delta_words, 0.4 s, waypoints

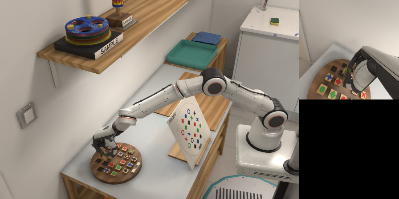R -249 1142 1052, -2 99 -13, -88 5 47, 9, tips 24 43 155, 25 83 158, 9 63 97, -14 58 87, -30 57 78. Base. Camera 1971, -1 60 80, 100 2 0

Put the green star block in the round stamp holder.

R left 7 down 10 near 10 tipaway 0 close 9t500503499i500496498m500500500r500500500l500500501 B500500500
